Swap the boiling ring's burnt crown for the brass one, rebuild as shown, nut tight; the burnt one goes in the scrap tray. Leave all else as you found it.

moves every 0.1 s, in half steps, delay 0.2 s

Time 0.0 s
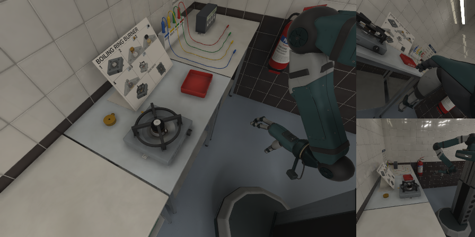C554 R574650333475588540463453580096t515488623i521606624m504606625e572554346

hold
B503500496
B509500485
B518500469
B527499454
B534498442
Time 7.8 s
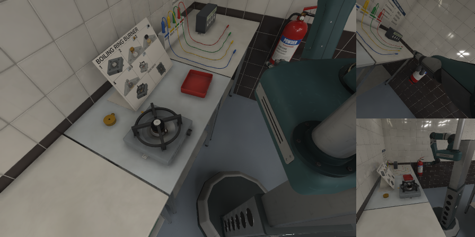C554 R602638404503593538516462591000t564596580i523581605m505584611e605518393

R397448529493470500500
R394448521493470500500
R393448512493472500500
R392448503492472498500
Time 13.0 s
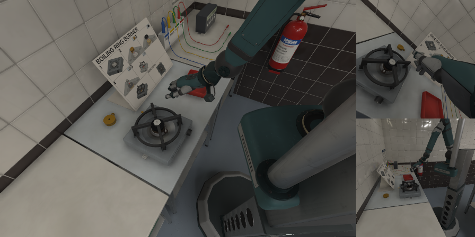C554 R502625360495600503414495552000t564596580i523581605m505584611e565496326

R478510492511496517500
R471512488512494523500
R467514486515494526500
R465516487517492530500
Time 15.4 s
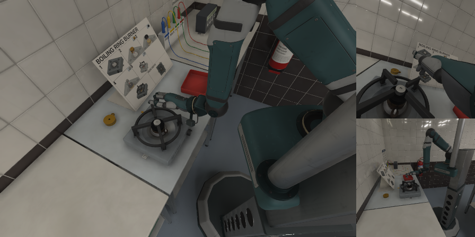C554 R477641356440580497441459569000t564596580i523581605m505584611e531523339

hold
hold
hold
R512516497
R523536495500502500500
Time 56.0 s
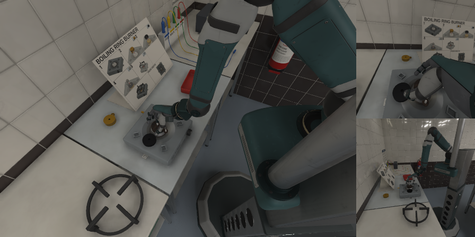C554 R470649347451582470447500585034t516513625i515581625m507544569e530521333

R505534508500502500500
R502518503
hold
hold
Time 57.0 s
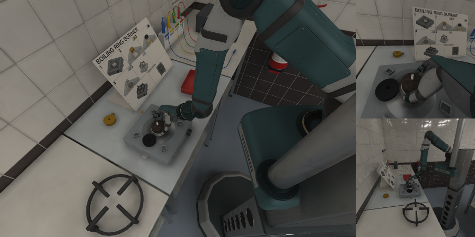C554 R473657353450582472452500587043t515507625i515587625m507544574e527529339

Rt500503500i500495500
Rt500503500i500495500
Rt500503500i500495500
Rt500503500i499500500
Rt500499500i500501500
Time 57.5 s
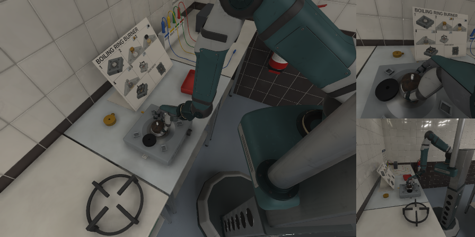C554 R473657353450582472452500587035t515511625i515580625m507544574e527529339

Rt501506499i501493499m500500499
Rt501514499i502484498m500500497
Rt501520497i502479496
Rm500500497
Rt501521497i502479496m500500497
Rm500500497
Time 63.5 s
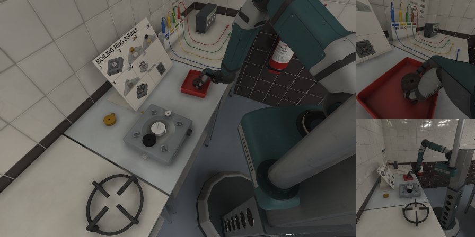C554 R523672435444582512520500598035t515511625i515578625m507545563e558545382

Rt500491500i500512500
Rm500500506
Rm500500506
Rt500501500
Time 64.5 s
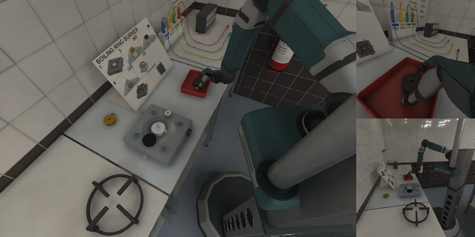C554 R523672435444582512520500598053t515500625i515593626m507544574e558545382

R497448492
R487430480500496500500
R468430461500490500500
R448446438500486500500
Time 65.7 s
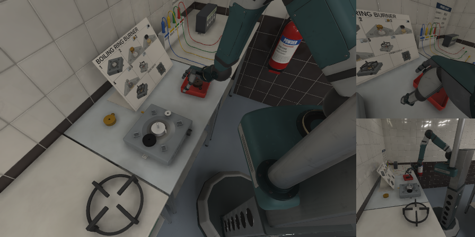C554 R500647405443582497494499600053t515500625i515594626m507543574e549521360

R424488409498474501500
R424492409500474500500
R424494409500474500500
R424496409498476501500
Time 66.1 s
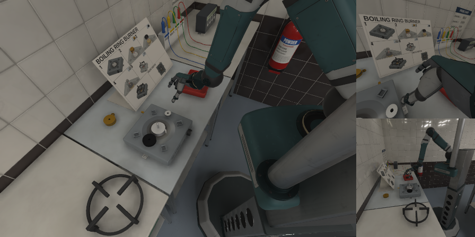C554 R485644386444582487477499597053t515500625i515594626m507543574e543518350

R421500411498476501500
R419506415500476500500
R412510426500478500500
R403516442500482500500
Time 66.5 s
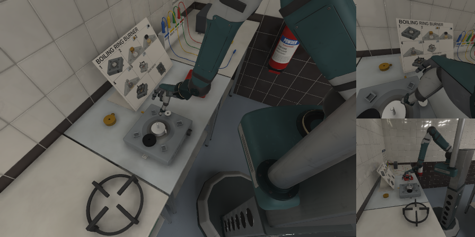C554 R470643367447582477459500591053t515500625i515594626m507543574e536519341

R397524466500486500500
R399532499
R403538527
R406540546
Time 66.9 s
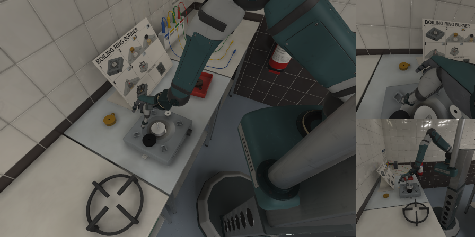C554 R450647355452582470447500585053t515500625i515594626m507543574e528525335

R409542554501504502500
R408542557
R413540556501504502500
R423538554
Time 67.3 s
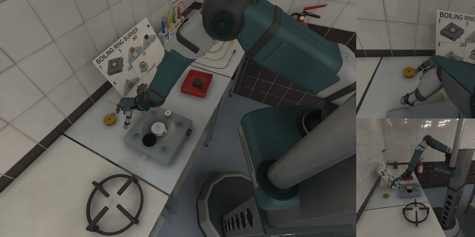C554 R430655362452582470447500585053t515500625i515594626m507543574e519541337

R439530546
R456522535
R475512524499502503500
R491506515
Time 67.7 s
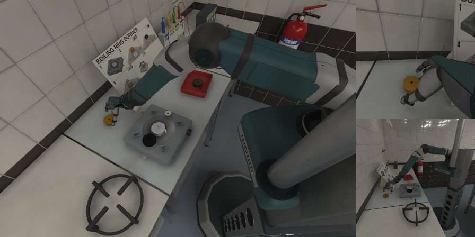C554 R413663371452582470448500585053t515500625i515594626m507543574e514560341

hold
hold
R501498502500500500500
hold
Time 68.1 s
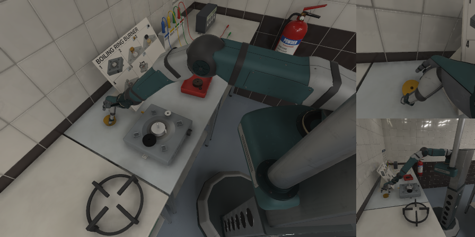C554 R409665374451582471449500586053t515500625i515594626m507543574e514565341

hold
hold
R503516498t500504500i500496500
R505532497
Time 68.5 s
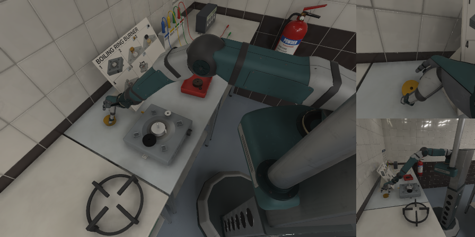C554 R409665374451582471449500586053t515500625i515594626m507543574e514565341

R503536498i500496500
R502530499
R502518499t500508500i500492500m500500498
Rt500502500i500497500m499500500
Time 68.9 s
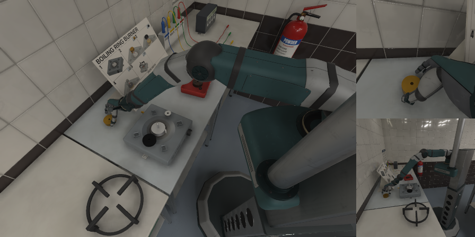C554 R410670373451582471449500586048t515504625i515590626m507543574e513569342

Rt500510500i500490500m500500498
Rt500497500i500504500m500500501
Rt500503500i500496500
Rt500502500i500496500
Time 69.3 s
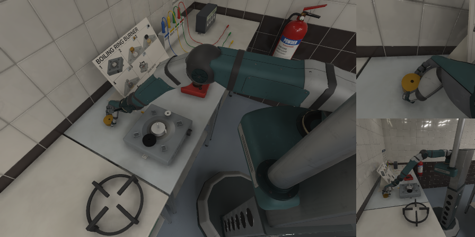C554 R410672373451582471449500586038t515510625i515582626m506544573e513571342

Rt500502500i500496500
Rt500503500i500495500
Rt500503500i500500499
hold
Ri500495500
Rt500509499i501487499m500500497
Rt501517497i502480497
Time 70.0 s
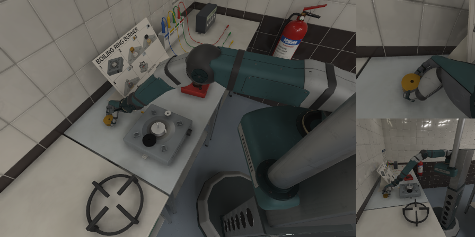C554 R410672373451582471449500586035t515512625i515580625m506544574e513571342

Rt501519497i502480496m500500497
Rt501521497i502479496m500500497
Rm500500497
Rm500500497
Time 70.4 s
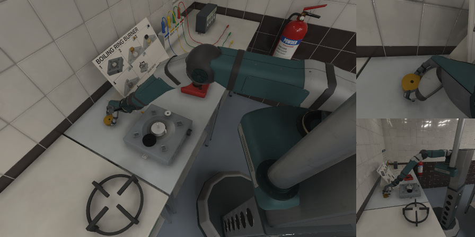C554 R410672373451582471449500586033t515513624i515577625m506544571e513571342

Rt502521497m500500497
hold
Rm500500497
hold
Rm500500497
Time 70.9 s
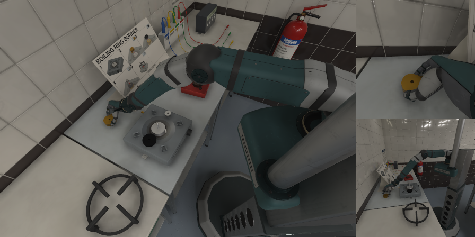C554 R410672373451582471449500586032t515513624i515577625m506544566e513571342

hold
R502496499
R505482497m500501499
R513464494
R526446485
R541432478
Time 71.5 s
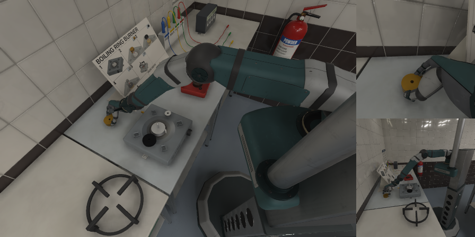C554 R410671373451582471449500586033t515513624i515577625m506544563e513570342

R548420471500498500500
R556416469
R564422466
R573432465
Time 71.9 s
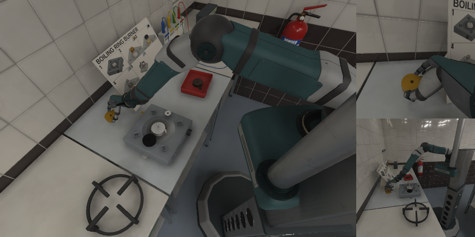C554 R418658369450582471448499586033t515513624i515577625m506545563e516551340

R584450465499500498500
R594466468
R599482469499502498500
R602494470
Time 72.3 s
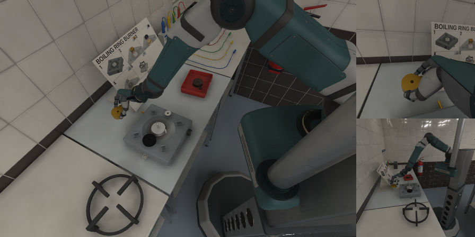C554 R433644363450582471448499586033t515513624i515577625m506545563e524531337

R603500471499502498500
R601500473499504498500
R594500475
R581504478500502500500
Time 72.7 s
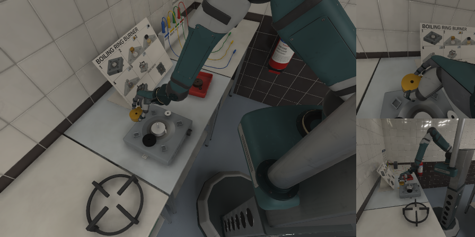C554 R455641357450582471450499586033t515513624i515577625m506545563e532520335

R554514484500502500500
R528522492
R509516496
hold
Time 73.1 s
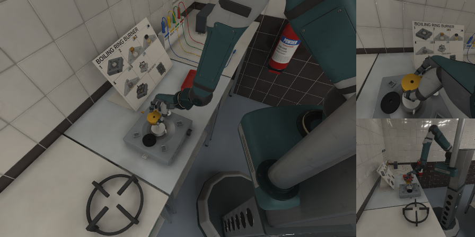C554 R471642354449582473452499587033t515513624i515577625m506545563e535517335

R502500499
hold
hold
R500504500
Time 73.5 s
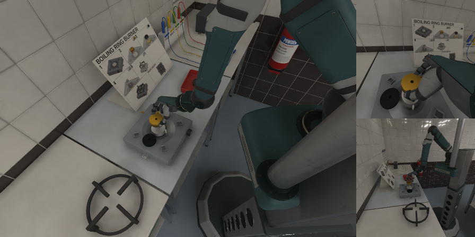C554 R473645353449582472452500588033t515513624i515577625m506545563e534518336

R502508499
R502510499
R502510499
R500510500
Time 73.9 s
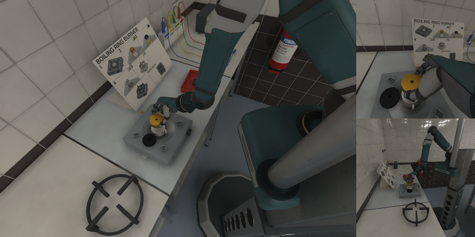C554 R473646353450582472452500588033t515513624i515577625m506545563e534519336

R500510500
R502512499
R503512501
R501510502
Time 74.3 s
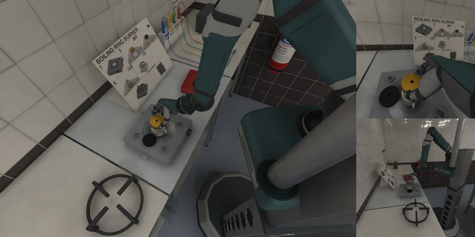C554 R473648353450582472452500587033t515513624i515577625m506545563e532521336

R500510500t503521497
R500510500
R500510500
R500510500
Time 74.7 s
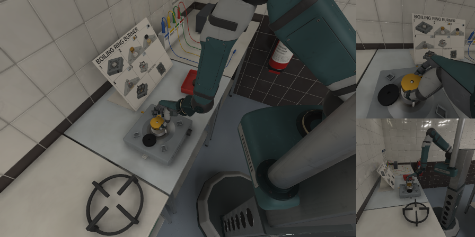C554 R473651353450582472452500588033t515513624i515577625m506545563e531523337

R502510499
R502510499
R503510501
R501510502
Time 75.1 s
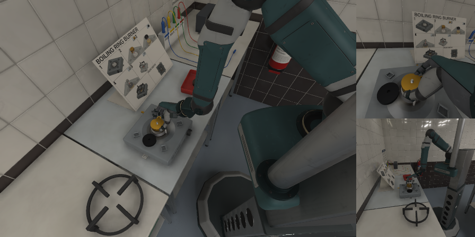C554 R473653353450582472452500587033t516513624i515577625m506545563e529525338

R500512500
R500512500
R500510500
hold
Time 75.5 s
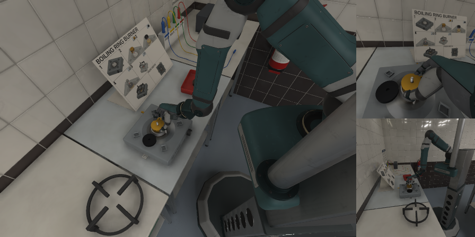C554 R473656353450582472452500588033t516513624i515577625m506545563e528527339

hold
R502500499499500498500
hold
hold
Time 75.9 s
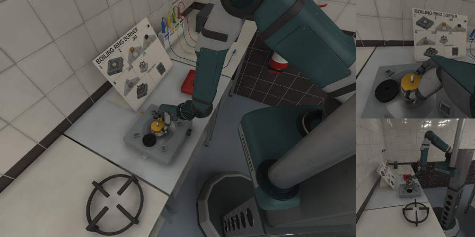C554 R473657353450582472452500587033t516513624i515577625m506545563e527529339

R498500501t501514498i501487498
R497500502t500503500i500497500
R494500506t500498500i500502500
R490500507t500497500i500504500
R475500502505492492500t500495500i500509500m500500501
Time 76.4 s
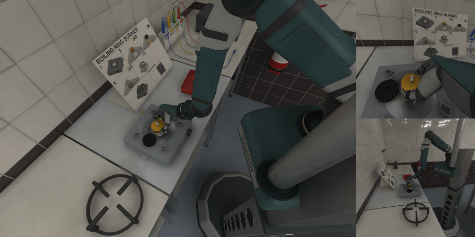C554 R473657353450582472452500588034t516512624i515577625m506545563e527528339

R462498496509482485500t500495500i500509500m500499505
R455496496511480484500m500498507
R454496503511480484500m500498508
R458496513512480482500m500500506
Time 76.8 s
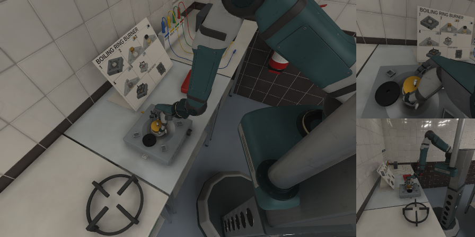C554 R468657353456586472446500584045t515504624i515584625m506544564e527528338

R463496519514480484500t500502500m500501504
R470498524514480484500t498504500
R478498529514482484500t497504500m500500502
R480496520509488492500t495504500m500500501
